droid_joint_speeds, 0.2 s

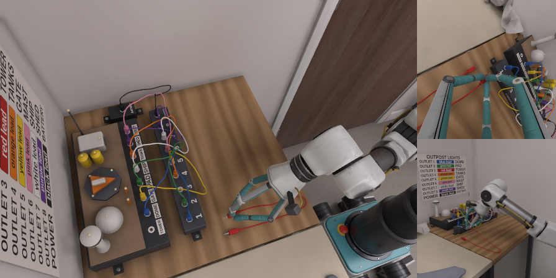R joints 5 -4 -17 115 -12 -82 72, 590 -138 69, 64 2 -77, 41 -85 32, 4, tips 0 -11 199, 3 2 198, -10 6 199. Torso joints 423. Base. Camera 756 39 802, -20 -47 -86, -95 32 5

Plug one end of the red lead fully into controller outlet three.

[0.28, 0.18, -0.15, 0.20, 0.10, -0.48, -0.43, 1.00, 0.000, 0.000, 0.000, 0.000, 0.000, 0.000, 0.000, 0.000, 0.000, 0.000, 0.000, 0.000, 0.00]
